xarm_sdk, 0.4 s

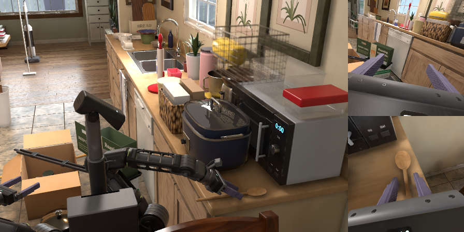R 61 -546 928, -6 -81 -58, -100 7 0, 40. L 464 287 869, 69 -72 -7, -71 -70 5, 110. Camera -1059 48 1804, 88 -26 -40, -28 -96 0
right.set_servo_cartesian([60.7, -546.3, 928.0, -180.0, -54.3, -94.2])
right.set_gripper_position(310)
left.set_servo_cartesian([464.5, 286.8, 869.0, 144.6, -85.2, -10.4])
left.set_gripper_position(850)

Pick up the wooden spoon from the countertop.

right.set_servo_cartesian([60.6, -546.5, 927.3, -179.9, -53.9, -94.3])
right.set_gripper_position(1)
left.set_servo_cartesian([464.4, 286.8, 869.0, 145.5, -85.2, -11.2])
